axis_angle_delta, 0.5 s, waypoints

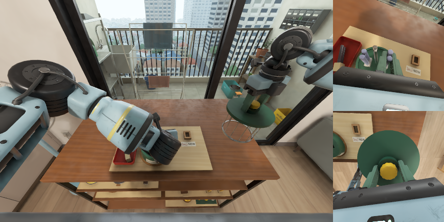R 461 -315 309, 0 0 -100, 26 -97 0, 51. L 463 28 156, 76 12 -64, 15 -99 -1, 11. Base. Camera 125 0 588, 75 0 -67, 0 -100 0

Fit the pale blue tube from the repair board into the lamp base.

right position: -0.1 0.1 0.1; gripper: 4.1
left position: -0.1 -0.1 -0.4; rotation: -0.26 0.87 0.41 0.1; gripper: 0.0
base: -0.1 0.0 0.0
